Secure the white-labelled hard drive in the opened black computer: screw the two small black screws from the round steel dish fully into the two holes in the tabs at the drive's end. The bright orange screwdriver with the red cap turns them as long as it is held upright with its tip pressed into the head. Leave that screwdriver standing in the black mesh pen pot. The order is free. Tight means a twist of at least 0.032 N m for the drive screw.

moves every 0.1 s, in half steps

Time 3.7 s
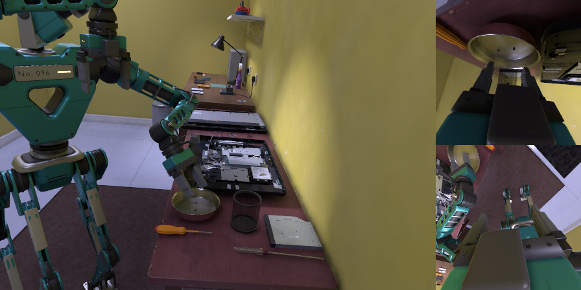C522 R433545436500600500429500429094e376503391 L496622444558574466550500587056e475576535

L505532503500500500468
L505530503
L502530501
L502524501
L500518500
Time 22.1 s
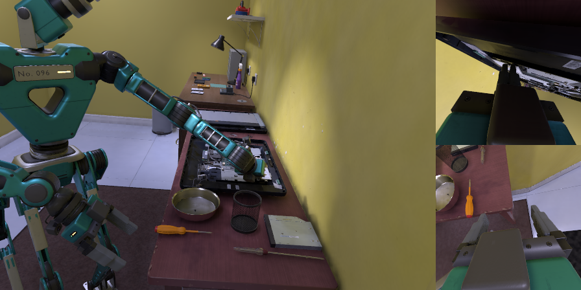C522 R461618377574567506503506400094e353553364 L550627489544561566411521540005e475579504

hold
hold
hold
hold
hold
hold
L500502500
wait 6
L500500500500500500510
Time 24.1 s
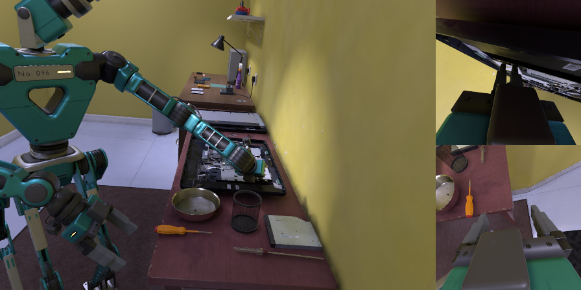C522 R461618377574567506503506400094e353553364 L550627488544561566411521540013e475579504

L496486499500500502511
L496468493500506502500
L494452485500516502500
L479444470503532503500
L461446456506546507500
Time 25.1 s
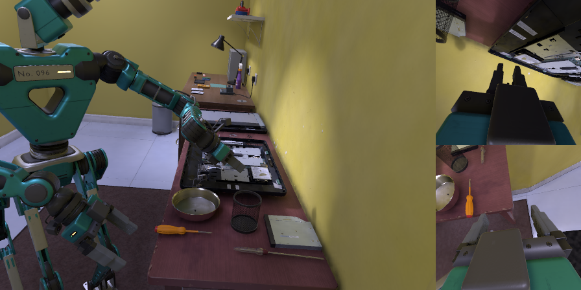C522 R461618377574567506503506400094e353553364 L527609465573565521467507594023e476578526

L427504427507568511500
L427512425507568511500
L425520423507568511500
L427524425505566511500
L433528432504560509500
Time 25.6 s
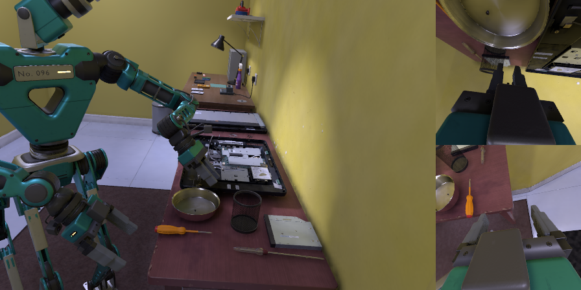C522 R461618377574567506503506400094e353553364 L506613445567572479530501596023e476577530

L446534447504546507500
L460540460503530505500
L476538475501516504500
L486534485500508502500
L489530490500504500500
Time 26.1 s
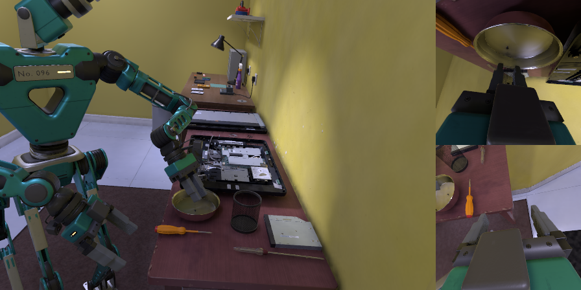C522 R461618377574567506503506400094e353553364 L498622437558574467549500587023e474580528

L492528492500504500500
L494524493
L495520495
L495512497
hold
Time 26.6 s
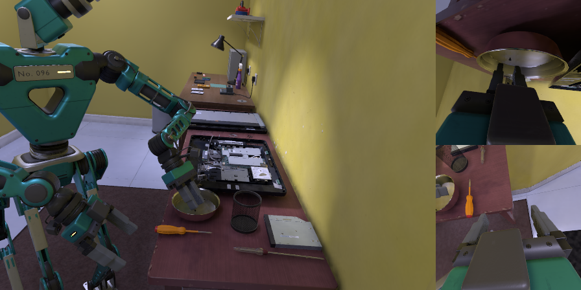C522 R461618377574567506503506400094e353553364 L496628435558574466550500586023e473583527

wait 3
L502504500500502500497
L502508500500502500496
L500510502
L500510500500500500497
L500510500
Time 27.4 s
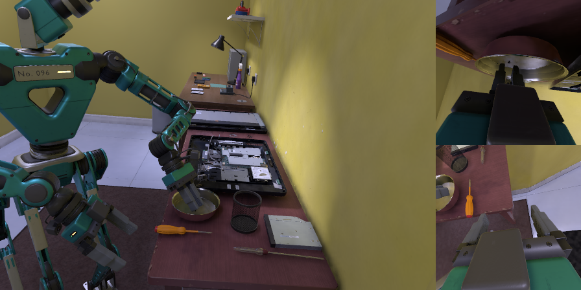C522 R461618377574567506503506400094e353553364 L497630435557574466551500586016e473583527

L500508500
hold
hold
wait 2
L500498498500500500497
L500498498500500500496
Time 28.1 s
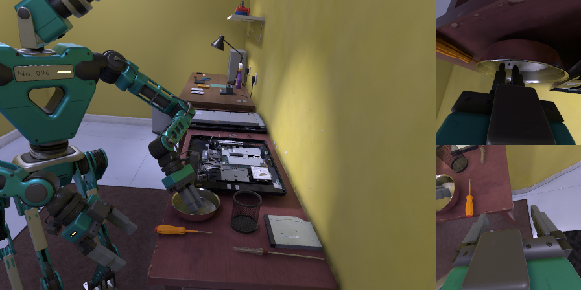C522 R461618377574567506503506400094e353553364 L497631435558574466551500586016e472583527

hold
L500500500500500500497
hold
L500500500500500500497
hold
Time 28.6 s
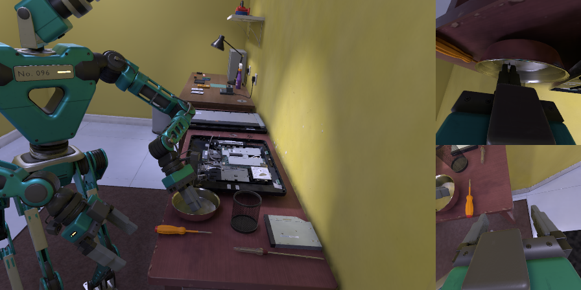C522 R461618377574567506503506400094e353553364 L497631435558574466551500586005e472583527

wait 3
L500492500500500500508
L500484500
L500472500
L502462501
L508452506
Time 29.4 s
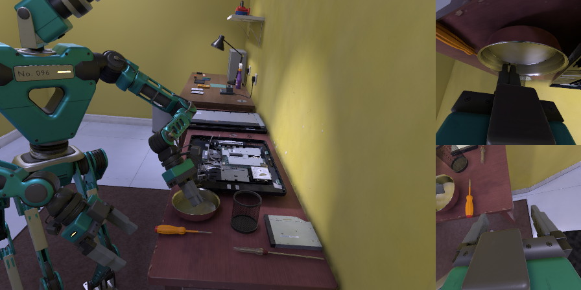C522 R461618377574567506503506400094e353553364 L497625435557574466551500586005e474581527

L515446513
L526452523
L533466527
L528480524
L518488514
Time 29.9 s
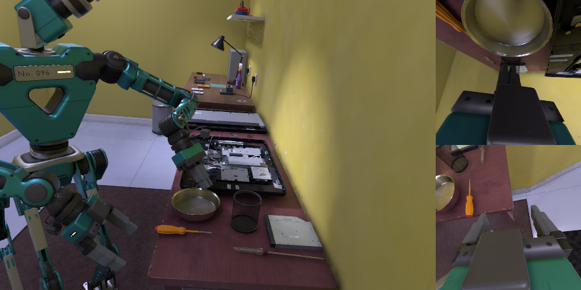C522 R461618377574567506503506400094e353553364 L503614441557574466551500586005e476574533

L508494506
hold
hold
L510500506500488500500
L522500515500476500500
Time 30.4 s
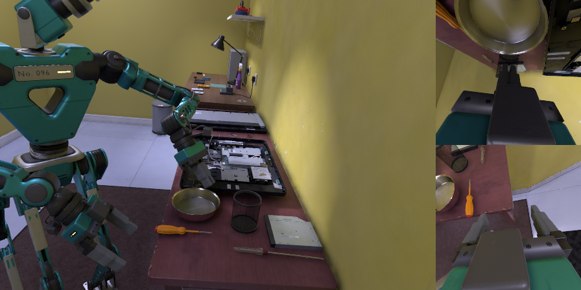C522 R461618377574567506503506400094e353553364 L505614442559574468548500588005e476574534

L537500526500460500500
L550502538500444500500
L557502542500436500500
L560502544500432500500
L558500546502432500500
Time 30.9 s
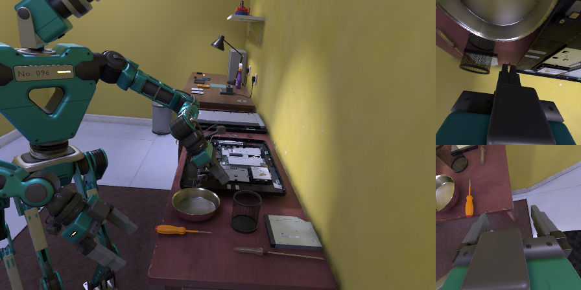C522 R461618377574567506503506400094e353553364 L519614452567575501498501600005e476577525

L556500544502434500500
L555500543500434498500
L550500540500440498500
L538500530500454500500
L523500519500472500500
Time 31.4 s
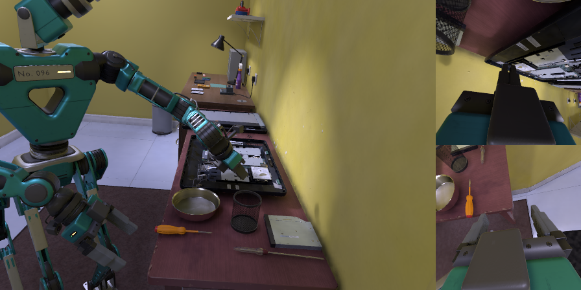C522 R461618377574567506503506400094e353553364 L533614463555575538444500583005e477577512

L510500508500488500500
L504500501500496500500
hold
L500500500
hold
hold
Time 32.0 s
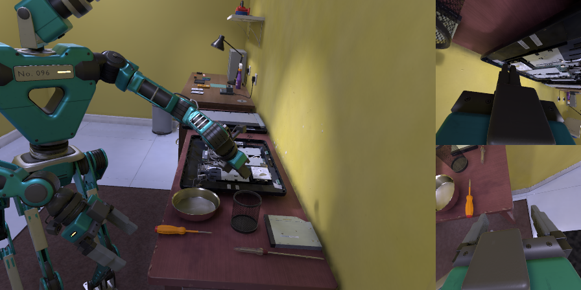C522 R461618377574567506503506400094e353553364 L534614464553575541439500579005e477577510

L505502505500498500500
L513506513500492500500
L526510523500486500500
L535514529500482500500
L543516535500478500500
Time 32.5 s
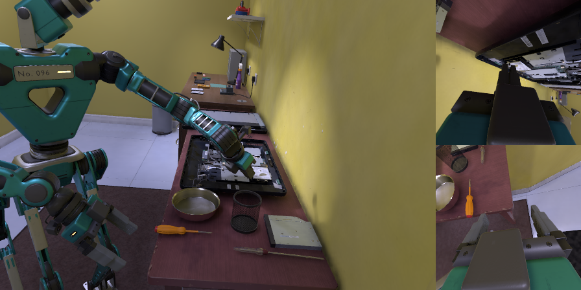C522 R461618377574567506503506400094e353553364 L538616468549575545433500574005e477576508

L546518539500476500500
L543518535500478498500
L538518532500484498500
L533516525500492500500
L525516519500496500500
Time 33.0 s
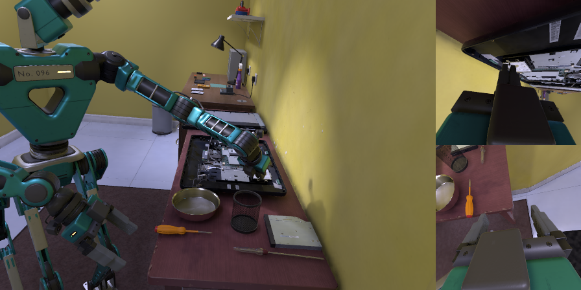C522 R461618377574567506503506400094e353553364 L550621478540575554420500560005e478573501

L518512514
L512508509
L505504505
hold
hold
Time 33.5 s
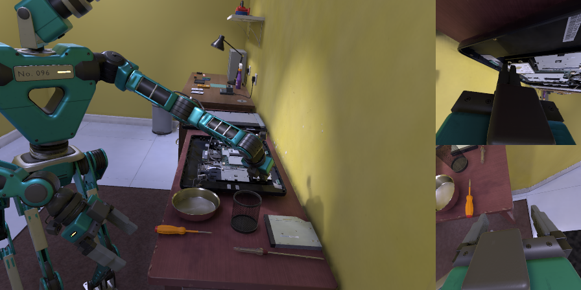C522 R461618377574567506503506400094e353553364 L553623481539574554419500559005e477573500

hold
hold
L503500503
L506502509
L510502518
L514504523
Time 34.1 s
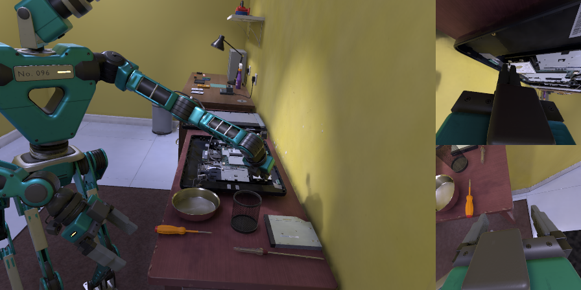C522 R461618377574567506503506400094e353553364 L555624483540574554419500559005e478573501

L515506527
L514510525
L513512520
L509512514
L504508507
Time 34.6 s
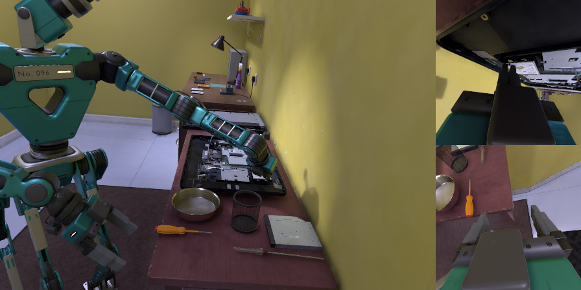C522 R461618377574567506503506400094e353553364 L558626489539574554419500559005e478573502

L501506504
hold
L500502498
hold
hold
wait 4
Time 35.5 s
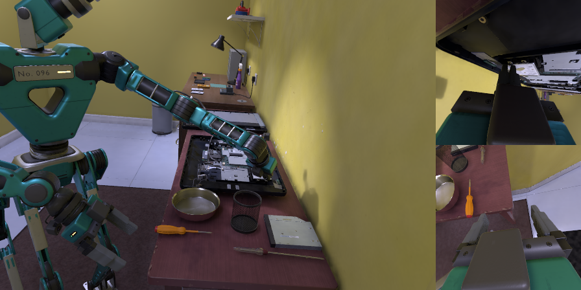C522 R461618377574567506503506400094e353553364 L558627489539574554419500559005e478573502

L500502502
hold
L500502500
hold
hold
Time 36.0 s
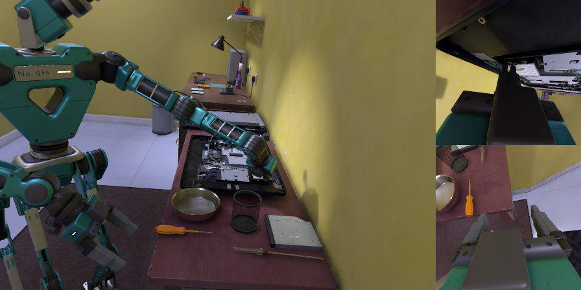C522 R461618377574567506503506400094e353553364 L558627489539574554419500559005e478573501

hold
hold
hold
L500502500
hold
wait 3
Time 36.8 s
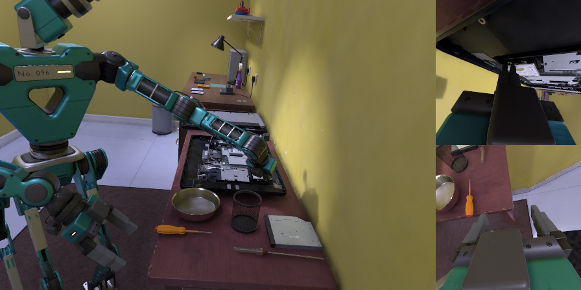C522 R461618377574567506503506400094e353553364 L558627489540574554419500559005e478573501

hold
hold
hold
hold
L502500500
